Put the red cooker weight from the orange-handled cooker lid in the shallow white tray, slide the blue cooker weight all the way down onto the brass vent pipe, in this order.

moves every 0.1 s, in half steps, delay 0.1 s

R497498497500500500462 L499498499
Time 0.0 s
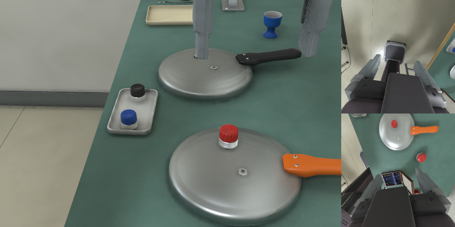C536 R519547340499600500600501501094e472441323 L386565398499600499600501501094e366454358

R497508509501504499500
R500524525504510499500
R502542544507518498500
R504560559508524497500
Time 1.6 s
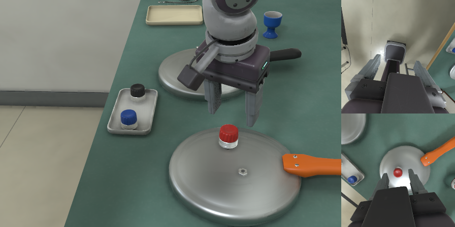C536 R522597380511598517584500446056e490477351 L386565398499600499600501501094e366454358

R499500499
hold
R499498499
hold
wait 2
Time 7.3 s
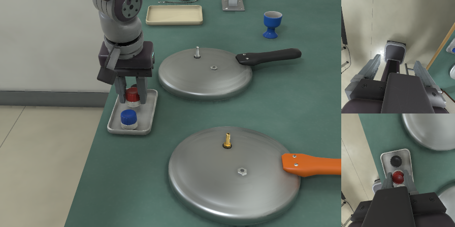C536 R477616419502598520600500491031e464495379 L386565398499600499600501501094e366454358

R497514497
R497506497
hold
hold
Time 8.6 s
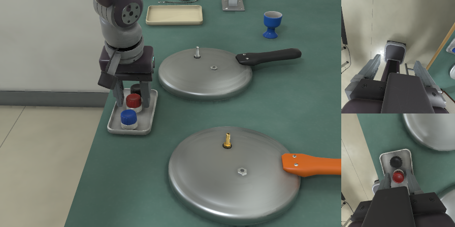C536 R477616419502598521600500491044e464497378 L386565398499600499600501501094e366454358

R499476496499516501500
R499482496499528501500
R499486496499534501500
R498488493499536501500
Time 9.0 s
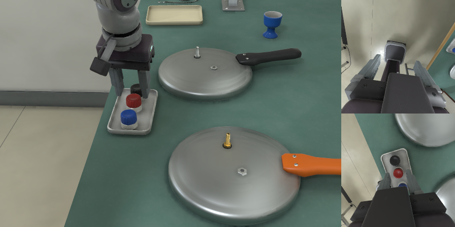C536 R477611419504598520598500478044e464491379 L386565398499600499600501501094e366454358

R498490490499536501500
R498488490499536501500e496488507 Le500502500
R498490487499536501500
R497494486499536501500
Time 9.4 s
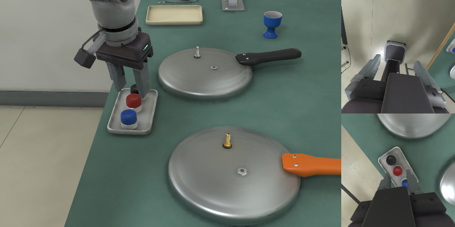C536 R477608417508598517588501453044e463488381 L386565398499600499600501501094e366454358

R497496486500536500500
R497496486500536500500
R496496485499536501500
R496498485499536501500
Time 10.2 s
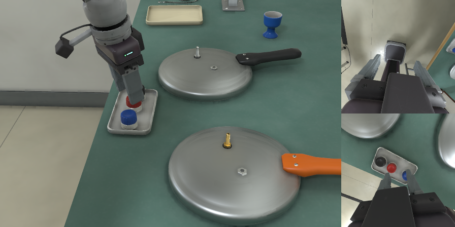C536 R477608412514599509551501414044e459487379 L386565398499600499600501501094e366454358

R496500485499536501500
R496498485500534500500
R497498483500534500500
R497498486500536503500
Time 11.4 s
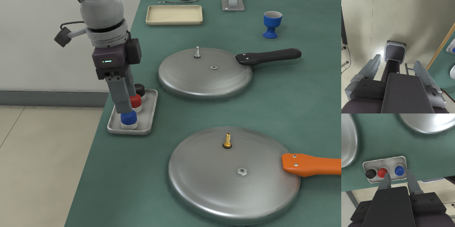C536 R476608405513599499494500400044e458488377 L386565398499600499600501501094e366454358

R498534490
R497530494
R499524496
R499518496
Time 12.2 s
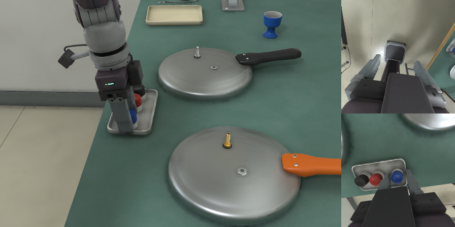C536 R476618404513599499495500400044e459497378 L386565398499600499600501501094e366454358

R497496497500500500460
R497496497500500500460
R499498499500500500469
R499498499
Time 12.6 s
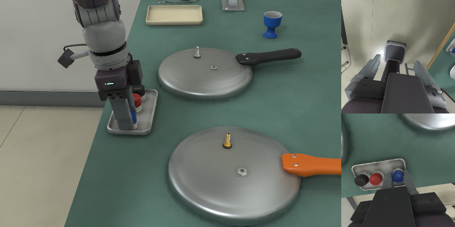C536 R476618404513599499495500400031e459496378 L386565398499600499600501501094e366454358

hold
hold
R497474497
R499450496
R503434497501490499500
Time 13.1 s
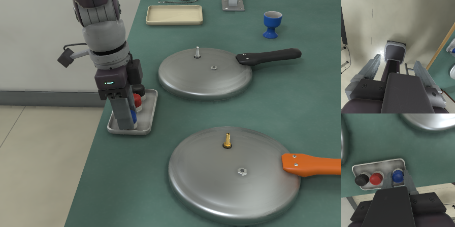C536 R476616404513599499495500400031e459495378 L386565398499600499600501501094e366454358

R506430494499480499500
R517436488499472499500
R532446481500466500500
R546460473499464501500
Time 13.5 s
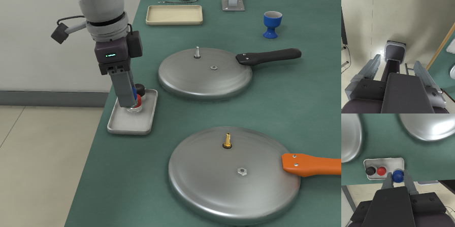C536 R478603403514599502508500400031e459482374 L386565398499600499600501501094e366454358

R553476468499466499500
R558486467499466499500
R556492468499464499500
R558494467499464499500
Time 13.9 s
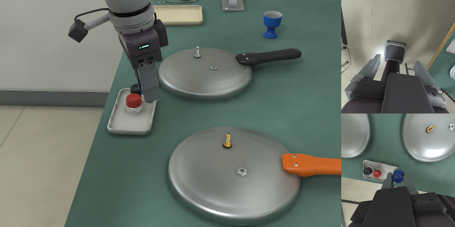C536 R489597397512599505534500406031e468476369 L386565398499600499600501501094e366454358

R558496464499464499500
R558496467501464499500
R558496467501464499500
R559494465499464499500
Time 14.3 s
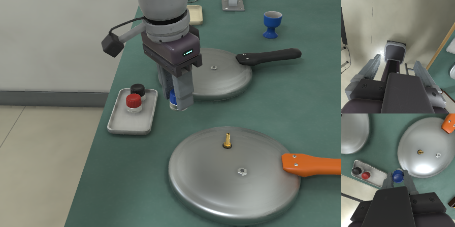C536 R502597390511599508558501419031e479474364 L386565398499600499600501501094e366454358

R559496465499466499500
R559504465499472499500
R556512465499478499500
R538520475500488500500
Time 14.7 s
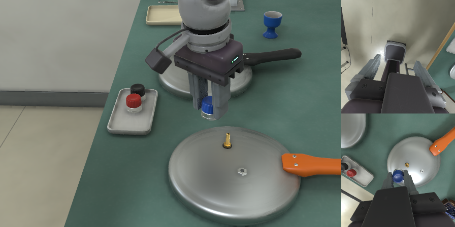C536 R515597383508599510576500435031e489476357 L386565398499600499600501501094e366454358

R520524486501496499500
R504516493
R499504496
R497498497
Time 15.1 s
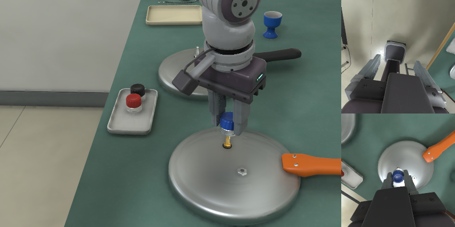C536 R521602379508599511580500439031e493481355 L386565398499600499600501501094e366454358

hold
hold
hold
hold
hold
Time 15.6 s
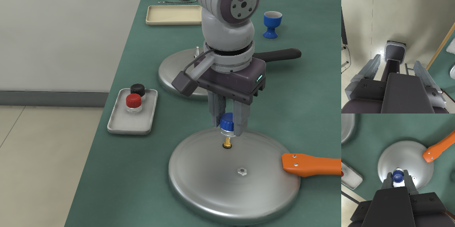C536 R521602379508599511580500439031e493481355 L386565398499600499600501501094e366454358

R497500497
R496502499
R499504499
R499504499
R497504497
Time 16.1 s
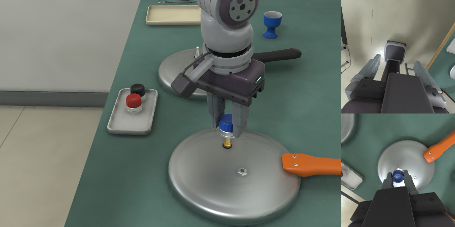C536 R521603379508599511580500439031e493482355 L386565398499600499600501501094e366454358

R497504497
R497504497
hold
hold
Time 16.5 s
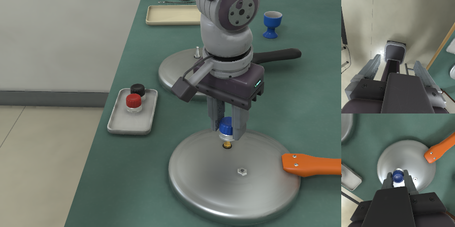C536 R521604379508599511579500439031e494483355 L386565398499600499600501501094e366454358

hold
R499506499
R499516499
R497518497
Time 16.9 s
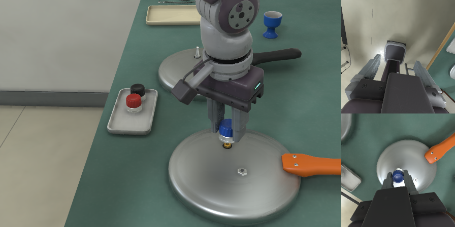C536 R521606379508599511579500439031e494484355 L386565398499600499600501501094e366454358

R497514497
hold
hold
hold
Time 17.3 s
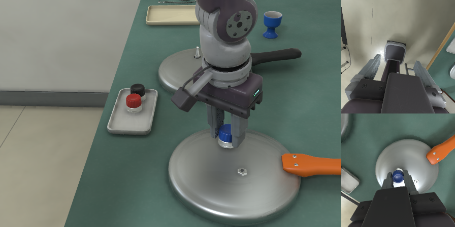C536 R521608379509599511579500439031e494486356 L386565398499600499600501501094e366454358

R499502499500500500533
hold
hold
R499498499
R497494497500500500500
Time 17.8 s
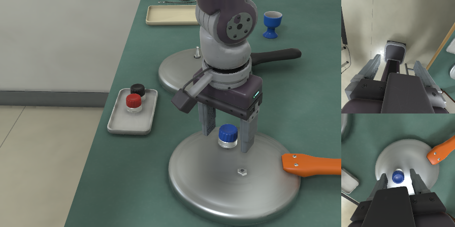C536 R521609380508599511579500439064e494487356 L386565398499600499600501501094e366454358

R497476497
R499454496
R494434492
R488420486
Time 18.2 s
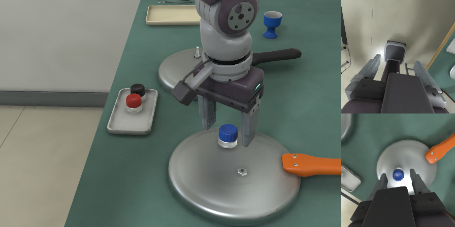C536 R521604379509599511579500439064e493483355 L386565398499600499600501501094e366454358

R483418478
R478426471
R481444476
R486462483
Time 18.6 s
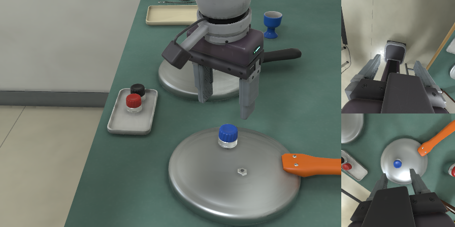C536 R518587375509599512579500439064e488467350 L386565398499600499600501501094e366454358

R493480490
hold
hold
hold
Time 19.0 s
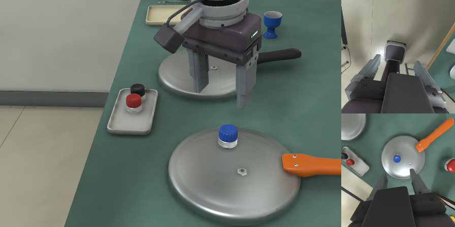C536 R516583373508599511579500439064e486463348 L386565398499600499600501501094e366454358

hold
hold
hold
hold
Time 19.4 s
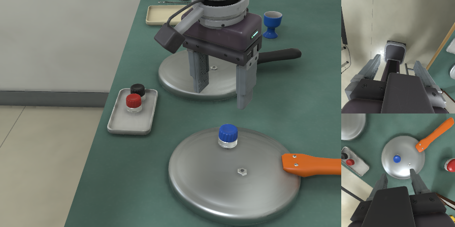C536 R516583373508599511579500439064e486463348 L386565398499600499600501501094e366454358

hold
hold
hold
hold
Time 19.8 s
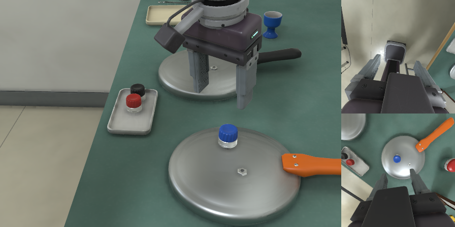C536 R516583373508599511579500439064e486463348 L386565398499600499600501501094e366454358

done
